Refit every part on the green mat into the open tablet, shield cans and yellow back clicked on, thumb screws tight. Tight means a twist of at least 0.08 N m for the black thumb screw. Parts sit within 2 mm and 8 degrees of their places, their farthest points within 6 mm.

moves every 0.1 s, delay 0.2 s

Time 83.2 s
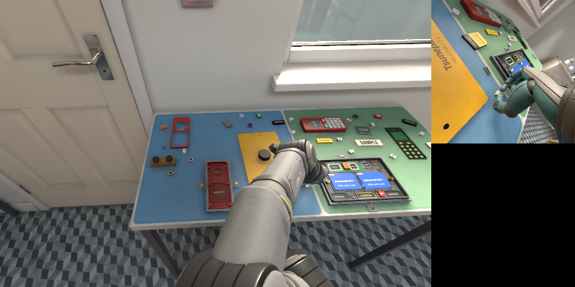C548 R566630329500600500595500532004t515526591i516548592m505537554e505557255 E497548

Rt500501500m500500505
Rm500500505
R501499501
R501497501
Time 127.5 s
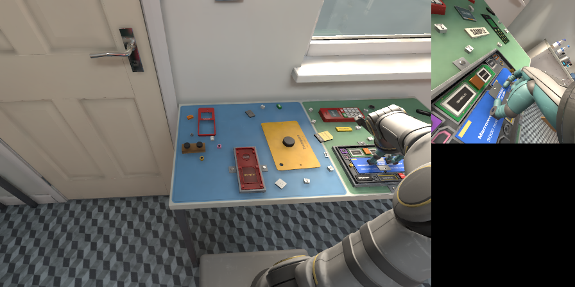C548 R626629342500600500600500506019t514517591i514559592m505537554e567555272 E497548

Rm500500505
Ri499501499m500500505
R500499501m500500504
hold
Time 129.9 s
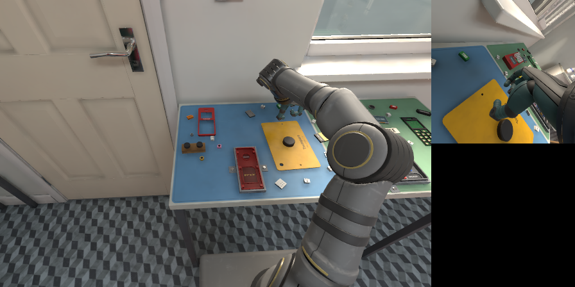C548 R561621385500600499594500533022t514515591i514563591m505537562e560564298 E497548

R447506536501493500500
R455510530500494500500
R468513522
R481513513501498500500
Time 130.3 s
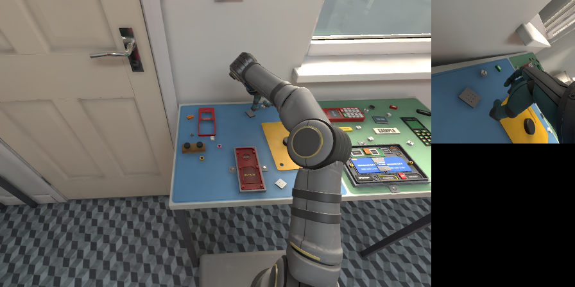C548 R542622398500600499591500541022t514515591i514563591m505537562e549574311 E497548

R492511506
hold
hold
hold
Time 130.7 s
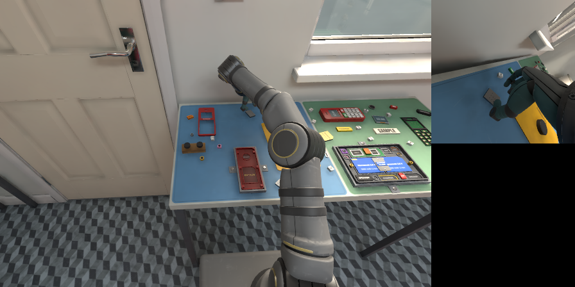C548 R535626403500600500590500543022t514515591i514563591m505537562e542581316 E497548

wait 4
R501499499
hold
hold
hold
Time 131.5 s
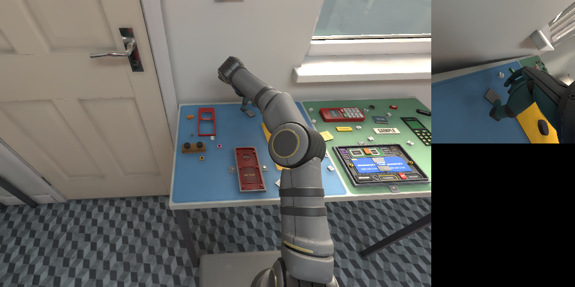C548 R535626403500600500590500543022t514515591i514563591m505537562e542581316 E497548

Rt500501499
R500502501t500504499i501498500m500500499
R500504501t500501499i500499500m499500500
R499505501500499500500t500503500i501497500m500500499
R499505500t500499500i499500500m500500501
R499505500
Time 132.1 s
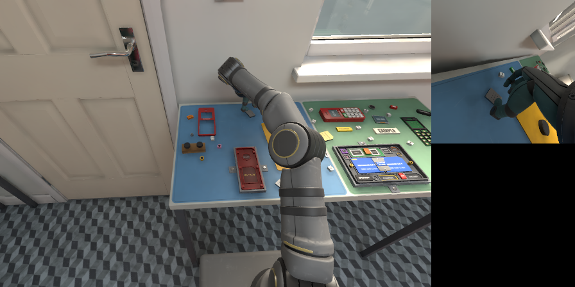C548 R535627403500600500590500543019t514518590i514562591m505537562e542581316 E497548

R499506500i500501500
R499506501e503505503
R500506501e503504502
R501506500
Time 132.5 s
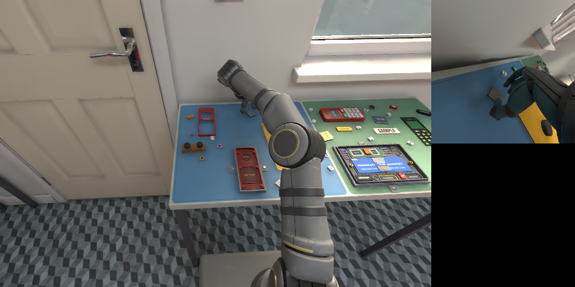C548 R535629403500600500590500544020t514517590i514562591m505537563e542581316 E497548

R500506500
R500506500
R500505500
hold
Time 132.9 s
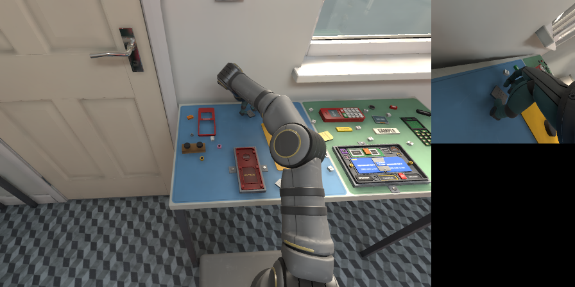C548 R534631403500600500590500544020t514517590i514562591m505537563e543582317 E497548

hold
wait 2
Rt500505500i500495500
hold
Ri500495500
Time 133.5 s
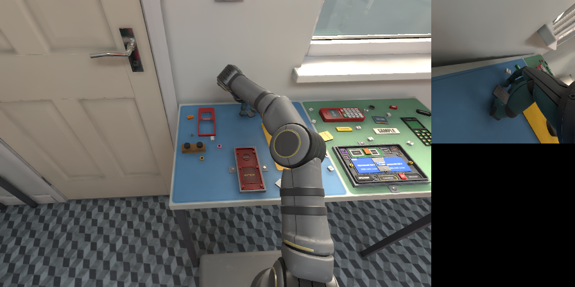C548 R534633403500600500590500544020t514517590i514561591m505537563e543582317 E497548

Rt500502500i500495500
Rt500502500i500495500
Rt500502500i500495500
Rt500499500i500499500m500500499
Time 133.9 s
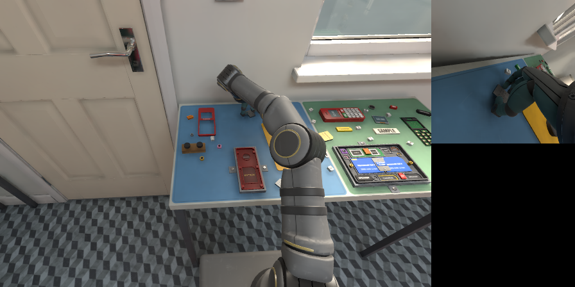C548 R534633403500600500590500544012t514522590i514555591m505537563e543582317 E497548

Rt500502499i500497498m500500498
Rm500500497
Rt501504499i501496499m500500497
Rm500500497
Ri501495498m500500497
